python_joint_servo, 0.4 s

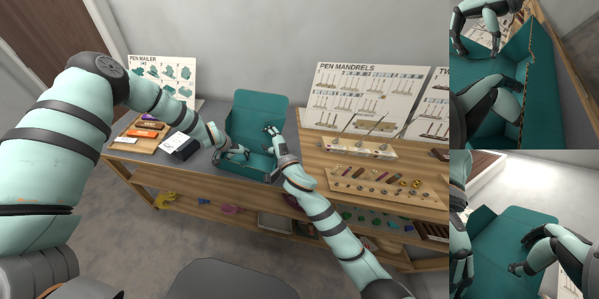R joints 30 20 -31 103 -23 -22 72, 576 -13 961, 71 53 -46, 50 8 86, 46, tips 13 10 104, 17 69 105, 3 67 105. L joints 112 42 -133 96 26 -2 82, 534 81 853, 9 3 -100, -49 87 -2, 80, tips 13 7 104, 18 -85 105, 3 -86 105. Torso joints 230. Base. Camera 145 20 1354, 65 19 -74, 24 -97 -3
right.servo_j([0.529, 0.342, -0.540, 1.797, -0.406, -0.377, 1.259])
right.gripper.move(0.046)
right.move_thumb(0.013, 0.010, 0.104)
right.move_index(0.017, 0.069, 0.105)
right.move_middle(0.003, 0.067, 0.105)
left.servo_j([1.959, 0.732, -2.313, 1.676, 0.457, -0.032, 1.429])
left.gripper.move(0.080)
left.move_thumb(0.013, 0.007, 0.104)
left.move_index(0.018, -0.085, 0.105)
left.move_middle(0.003, -0.086, 0.105)
torso.move(0.230)
base.move(0.000, 0.000, 0.000)

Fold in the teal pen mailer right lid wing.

right.servo_j([0.527, 0.487, -0.593, 2.072, 0.071, -0.856, 1.284])
right.gripper.move(0.047)
right.move_index(0.018, 0.069, 0.106)
right.move_middle(0.003, 0.070, 0.106)
left.servo_j([1.931, 0.732, -2.300, 1.663, 0.449, -0.031, 1.422])
left.gripper.move(0.065)
left.move_thumb(0.015, 0.003, 0.105)
left.move_middle(0.003, -0.086, 0.106)
